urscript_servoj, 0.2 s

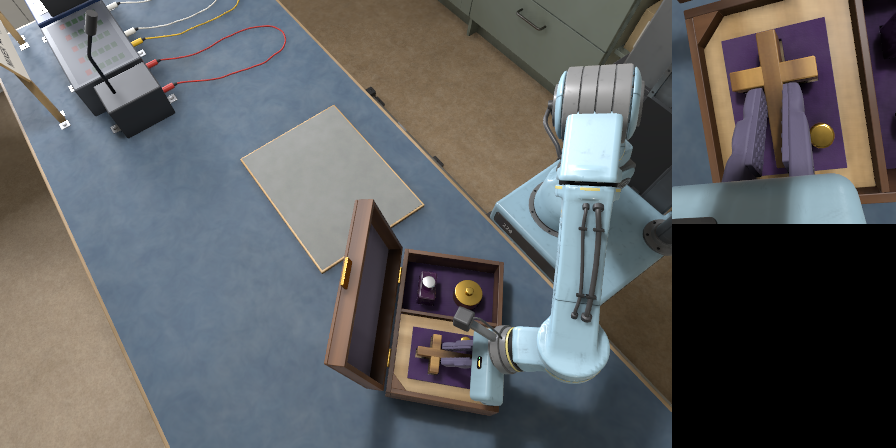R joints 6 26 46 106 -96 85 -87, 562 124 93, 51 -51 -69, -71 -71 0, 13. Torso joints 349. Camera 760 185 890, -20 -41 -89, -83 56 -7
servoj([0.1009, 0.4618, 0.8110, 1.8501, -1.6802, 1.4757, -1.5125])
rq_move(210)
set_torso([0.349])

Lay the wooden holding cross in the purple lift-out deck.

servoj([0.0924, 0.4688, 0.8033, 1.8545, -1.6898, 1.4803, -1.5068])
rq_move(255)
